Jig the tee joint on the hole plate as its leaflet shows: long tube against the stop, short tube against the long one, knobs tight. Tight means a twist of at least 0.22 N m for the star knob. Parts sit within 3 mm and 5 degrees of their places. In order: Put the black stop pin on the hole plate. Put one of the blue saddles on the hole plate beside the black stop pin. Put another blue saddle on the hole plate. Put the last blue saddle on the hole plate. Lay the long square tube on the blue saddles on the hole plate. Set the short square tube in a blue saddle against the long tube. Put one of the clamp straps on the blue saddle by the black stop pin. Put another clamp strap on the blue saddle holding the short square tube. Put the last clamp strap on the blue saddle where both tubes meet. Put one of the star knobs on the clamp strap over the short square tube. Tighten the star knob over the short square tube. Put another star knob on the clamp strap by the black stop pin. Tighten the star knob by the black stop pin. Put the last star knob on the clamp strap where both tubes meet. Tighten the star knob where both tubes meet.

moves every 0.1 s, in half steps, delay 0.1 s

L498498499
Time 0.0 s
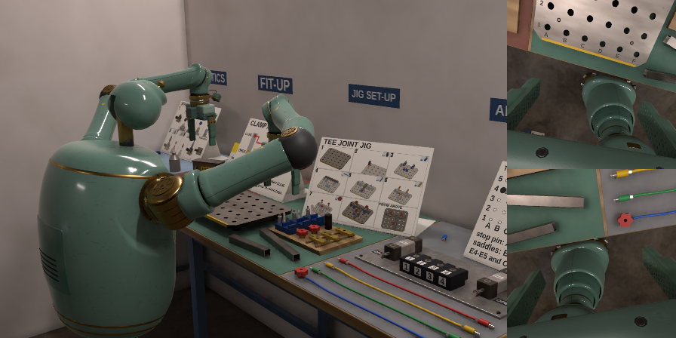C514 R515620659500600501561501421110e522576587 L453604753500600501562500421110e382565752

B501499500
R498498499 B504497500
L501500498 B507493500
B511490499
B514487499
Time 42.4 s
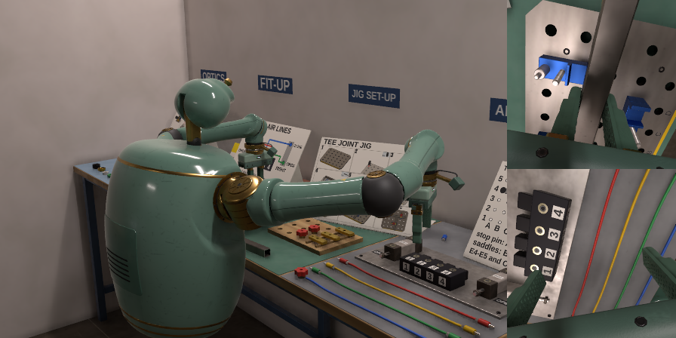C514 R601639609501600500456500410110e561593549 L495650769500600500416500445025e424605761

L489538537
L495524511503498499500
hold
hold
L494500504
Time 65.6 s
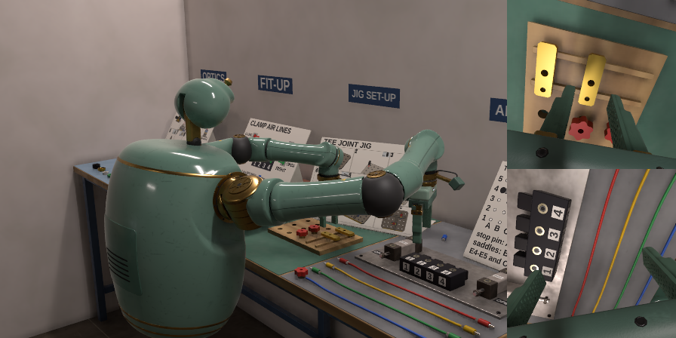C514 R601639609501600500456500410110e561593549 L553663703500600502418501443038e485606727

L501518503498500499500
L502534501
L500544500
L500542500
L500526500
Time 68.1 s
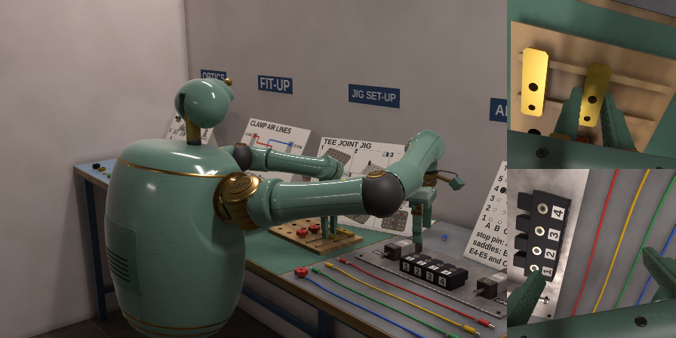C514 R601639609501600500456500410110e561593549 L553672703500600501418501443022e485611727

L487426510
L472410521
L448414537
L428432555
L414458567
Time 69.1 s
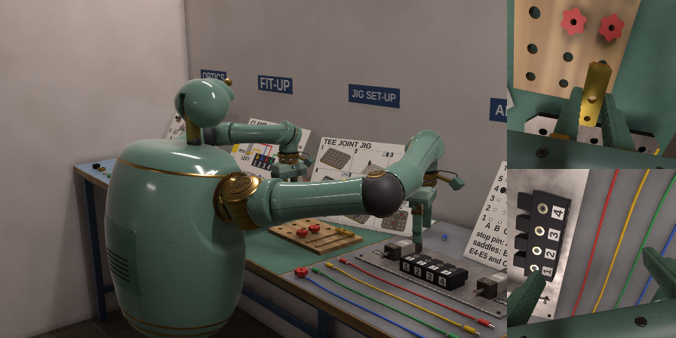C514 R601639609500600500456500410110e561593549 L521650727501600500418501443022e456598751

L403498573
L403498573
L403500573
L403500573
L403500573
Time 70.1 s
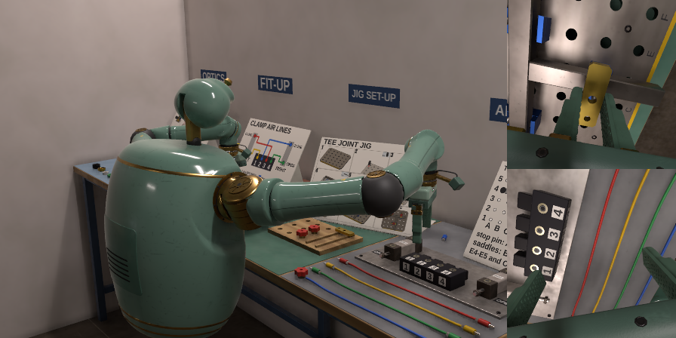C514 R600639609501600500456500410110e561593549 L471650765500600500418500443022e400603758

L481506514
L494502504
hold
hold
L499502497
L500504496501498498500
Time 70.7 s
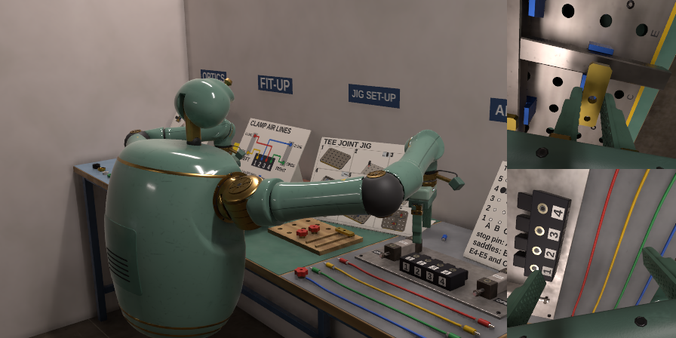C514 R601639609501600500456500410110e561593549 L469652767499600500418500443022e398604757

L500506496
L501506498
L500508500
L500510500
hold
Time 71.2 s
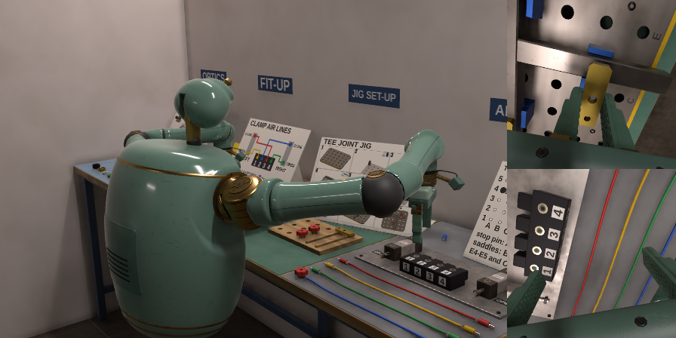C514 R601639609501600500456500410110e561593549 L469654767500600500418500442022e397605757

hold
hold
L498508499
L500516500
L500514500
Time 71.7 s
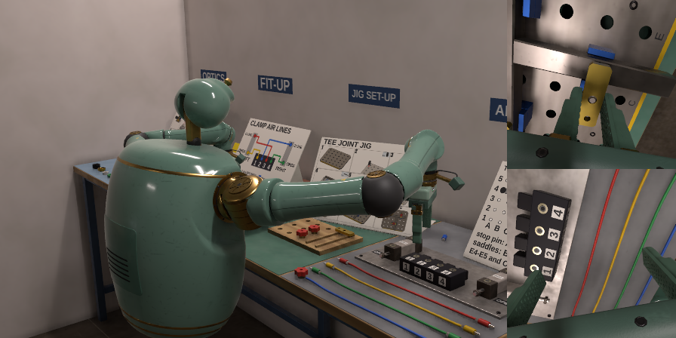C514 R601639609501600500456500410110e561593549 L469656767500600500418500442022e397605757

L501508498
hold
L498502499500500500513
hold
hold
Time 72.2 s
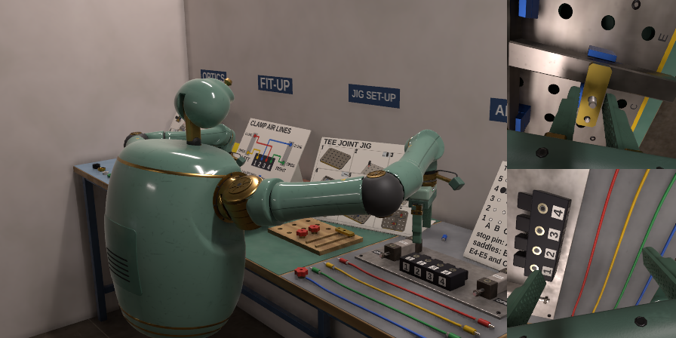C514 R601639609501600500456500410110e561593549 L469658766500600500418500442035e397606757

hold
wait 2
L500476500
L506458496
L532458479
L565472462
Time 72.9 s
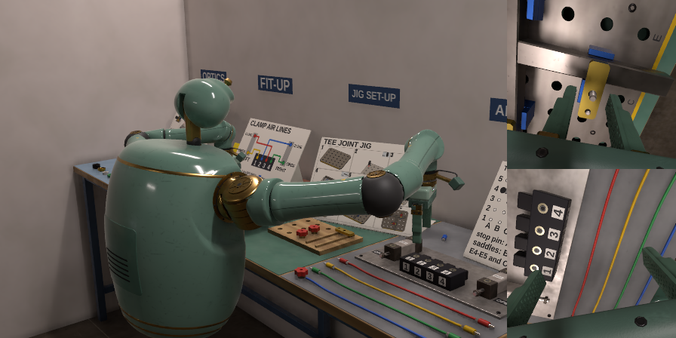C514 R600638609501600500456500410110e561593549 L471651765500600500418501442035e400604758

L590486448
L600496439e601482511
L604498437
L606498435
L606500437
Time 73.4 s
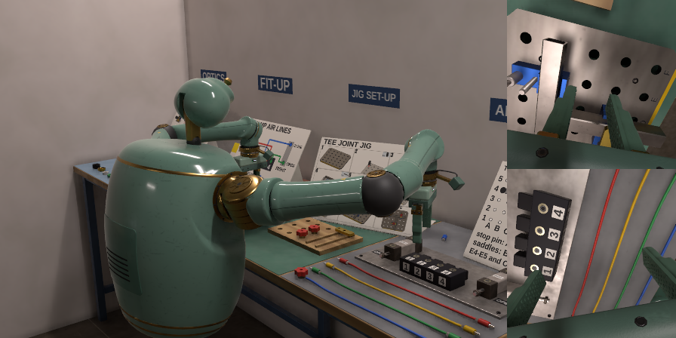C514 R601639609501600500456500410110e561592549 L498649750500600501418500442035e427600760

L606500437498500499503
L606498437
L606498437
L606500437
L606500437
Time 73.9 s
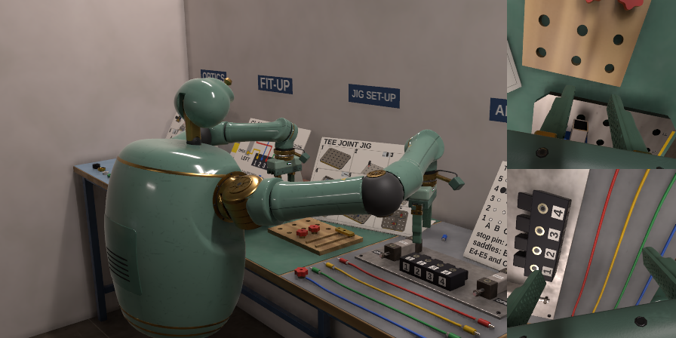C514 R601639609501600500456500410110e561593549 L526649734499600500418499442038e456598751

L608500436501502498500
L606500437
L606502437
L605510439502500496500
L595532446
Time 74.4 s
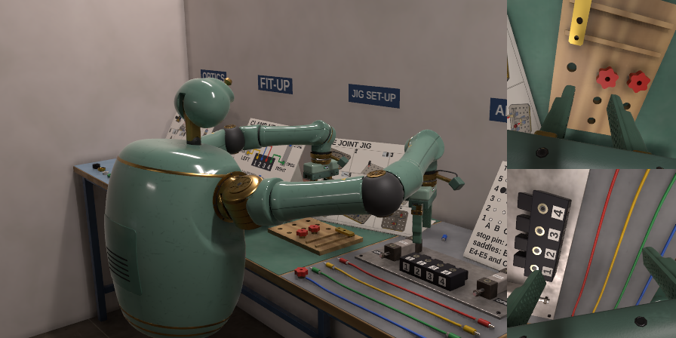C514 R601639609501600500456500410110e561592549 L554650718499600500418499443038e483600728

L579554455
L548558472
L522550489
L506528502
hold
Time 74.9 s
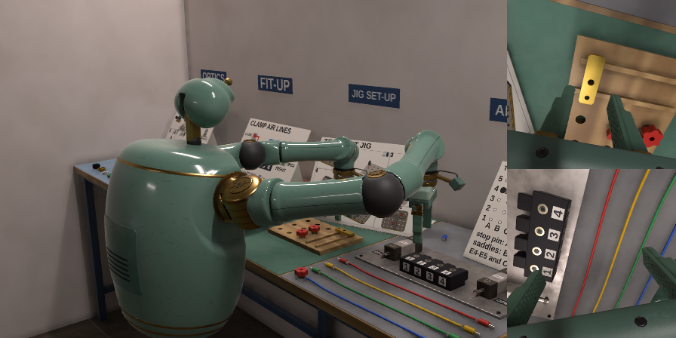C514 R601639609501600500456500410110e561593549 L565662711499600500418500443038e493606711

hold
hold
L497520501
L497540501
L497550501
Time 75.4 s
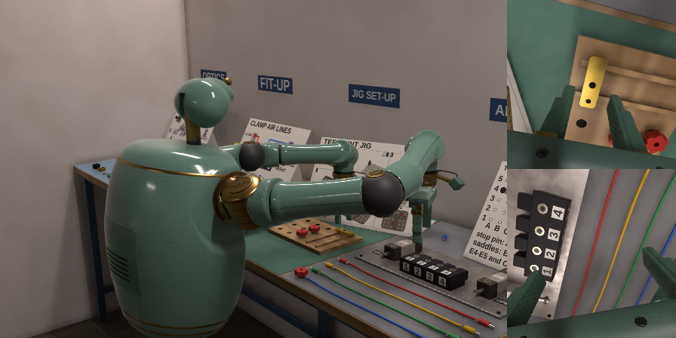C514 R601639609501600500456500410110e561593549 L565666711500600501418500443038e493609711

L500544500
L500528500
L498512499
L498502499501500498500
hold
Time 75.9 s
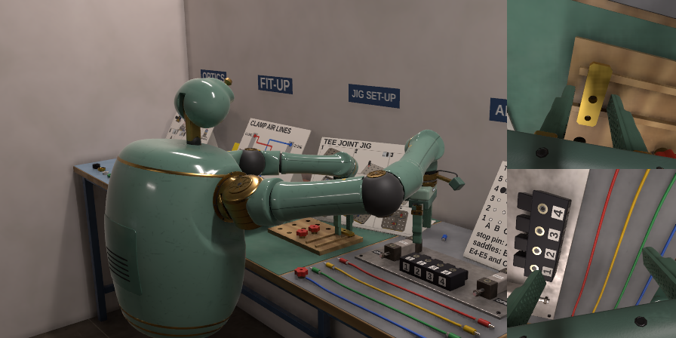C514 R601639609501600500456500410110e561593549 L565673712500600501418501443038e493613711

hold
L500500500500500500462
hold
hold
hold
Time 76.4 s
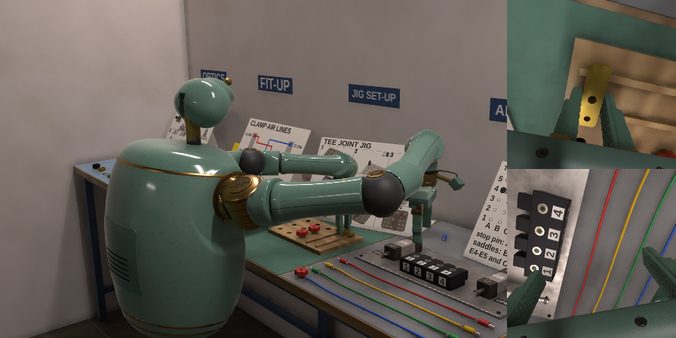C514 R601639609501600500456500410110e561593549 L565673712500600501418501443022e493613711

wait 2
L498476499500504500500
L497448503500510500500
L486418514500528500500e487454538
L469404528500548500500
R498498499 L447412552499558502500
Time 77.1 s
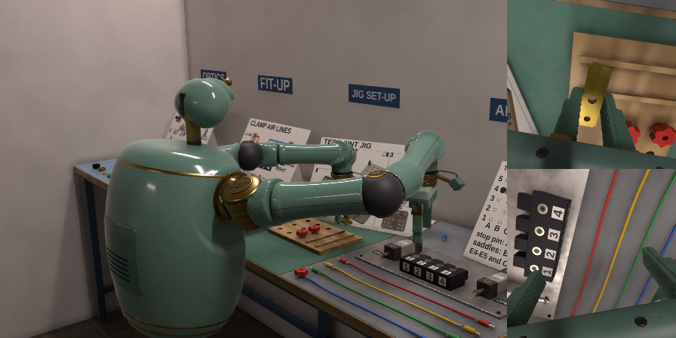C514 R601639609500600500456500410110e561593549 L564661713501600501411501455022e491608715

L428430570499560502500
L415456582499560502500
L411474587499562502500
L408488588498562504500
L410492588499562502500
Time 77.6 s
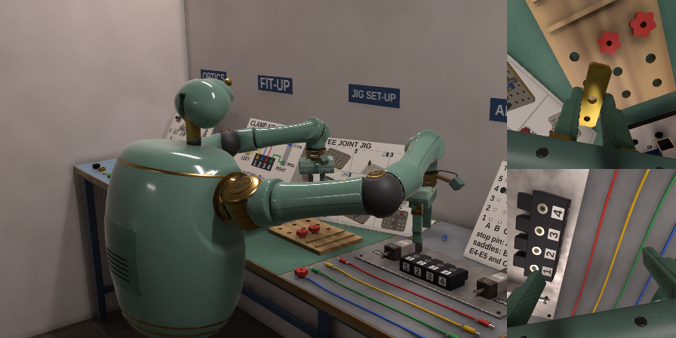C514 R601639609501600500456500410110e561593549 L541648735501600501401501514022e470604743

L407492590499562502500
L407494590499560502500
L407494590499562502500
L409494590499562502500
L410494588501560503500
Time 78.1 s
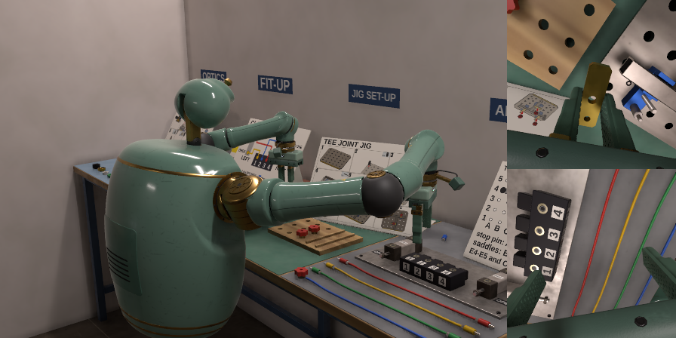C514 R601639609501600500456500410110e561593549 L518646758500600500424500565022e447608756

L417498581502554501500
L448518548500534500500
L480536518
L499528502
L500510500
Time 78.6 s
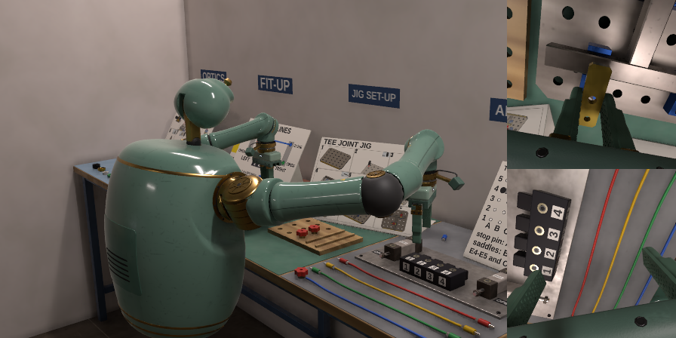C514 R601639609501600500456500410110e561593549 L506651769500600500443499582022e437614758

hold
hold
L499504497
L499508497
L498508499499502502500
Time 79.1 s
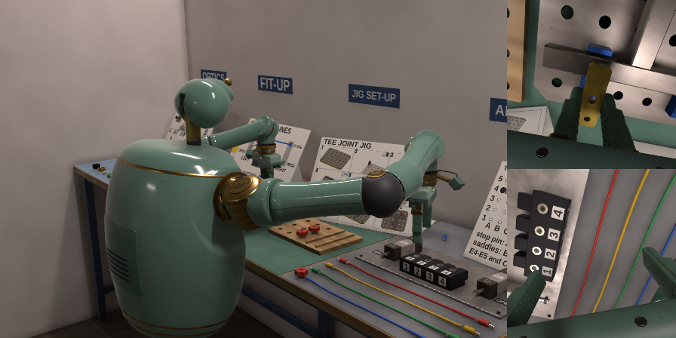C514 R601639609501600500456500410110e561593549 L506652769500600500443500582022e437615758

L498506499
L498508499500500500500
L498508499
L498506499
hold
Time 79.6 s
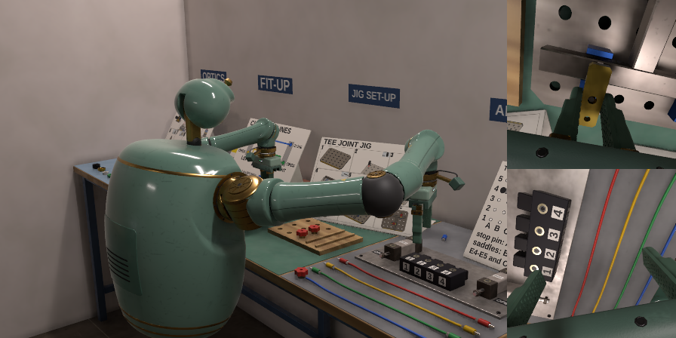C514 R601639609501600500456500410110e561593549 L506654769499600500443499582022e437616758

hold
hold
L500506500
L500514500
L498514499
L498508499
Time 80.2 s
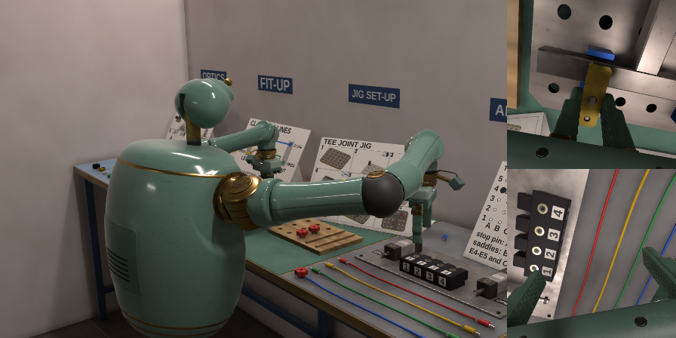C514 R601639609501600500456500410110e561593549 L506657769499600500443500582022e437617758

L498504499
L498502499500500500513
hold
hold
hold
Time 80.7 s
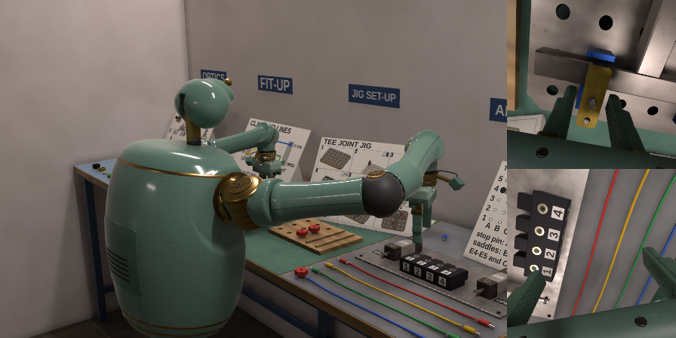C514 R601639609501600500456500410110e561593549 L506658769499600500443500582035e436618758

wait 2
L501476498
L502454496500496500500
L509444478500472500500
L516450457500444500500
L526468437502424501500
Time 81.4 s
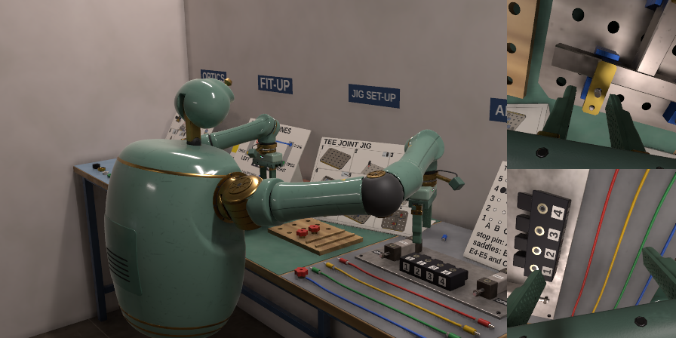C514 R601639609501600500456500410110e561593549 L508648764500600500428500569035e438610758

L530486426500414500503
L533496419500412500500
L531498418500412500503
L532500416500410500500
L533500419498410499504
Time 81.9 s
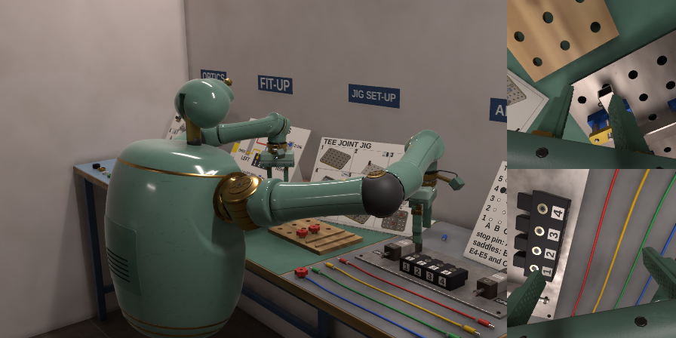C514 R601639609501600500456500410110e561593549 L517646743500600501400500496041e447601756

L533498419498410499500
L533498419500410500503
L533502419500412500500
L533508419501412498500
L530520421501410498500
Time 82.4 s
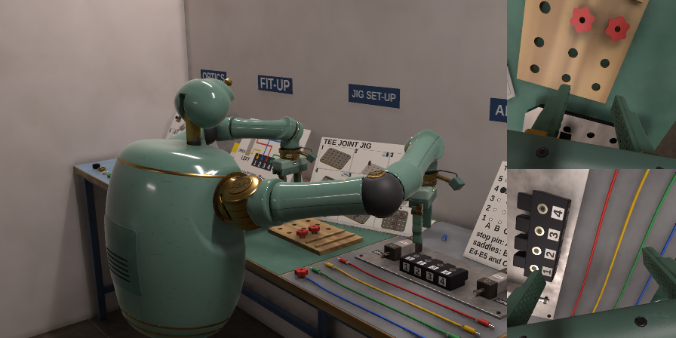C514 R601639609501600500456500410110e561593549 L525647724500600501429501430048e457593750

L528532427498412499500
L523548443498414499500
L517560459498420499500
L507556477499438497500
L501542492501460498500
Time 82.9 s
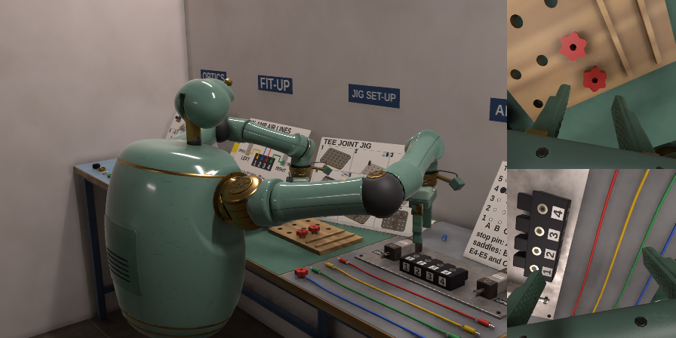C514 R601639609501600500456500410110e561593549 L532660709500600501502501400048e469591741

L499524497500482500500
L500508500498494499500
hold
hold
L498516499
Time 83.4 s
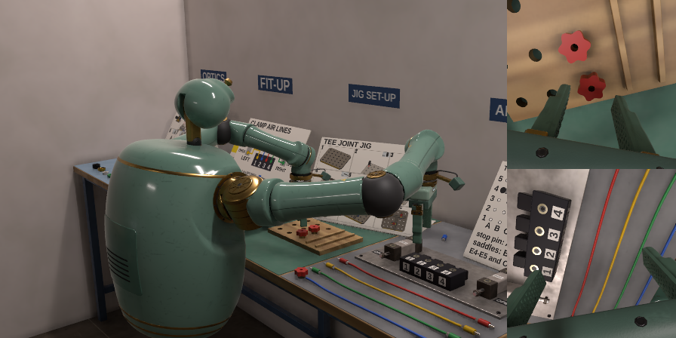C514 R601639609501600500456500410110e561593549 L532663709500600501510501401048e470592741

L498536499
L498544499
L498540499
L498526499
L500512500
